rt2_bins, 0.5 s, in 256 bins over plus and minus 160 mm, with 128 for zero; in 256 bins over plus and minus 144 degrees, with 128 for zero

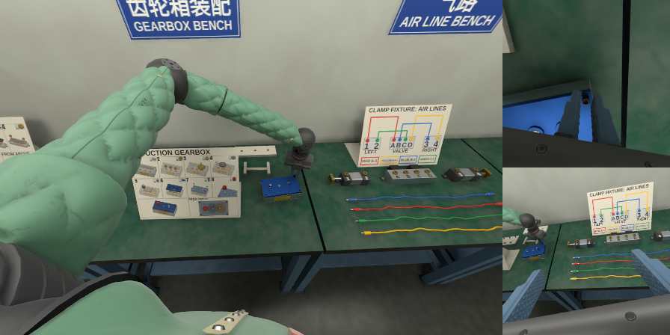R 421 -584 1372, 77 40 -50, 46 -89 1, 110. L 770 -8 890, 0 0 -100, 0 -100 0, 14. Base. Head 16 47. Camera 138 16 1591, 65 19 -74, 28 -96 -1

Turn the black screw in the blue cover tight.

0 128 129 128 128 128 128 0 128 128 129 128 128 180 222 128 128 128 128 128
